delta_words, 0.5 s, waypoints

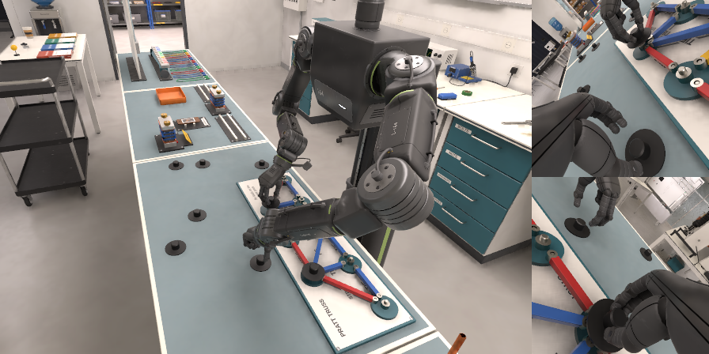R 36 676 887, 0 100 0, -79 0 -62, 16, tips 12 24 104, 19 54 106, 5 52 105, -8 35 47, -18 35 43. L 5 690 662, 0 100 1, 47 1 -88, 44, tips 13 -11 104, 20 -67 106, 6 -67 106, -8 -33 55, -18 -33 50. Base. Camera 737, 2 55 83, 100 -3 0

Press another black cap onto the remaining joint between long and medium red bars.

R left 2 down 3 away 1 tipnear 2 tipright 1 close 15t502518494i499490497m500491496r500500500l500500500 L right 0 open 1t500500500i500500500m500500500r500500500l500500500 B500500500
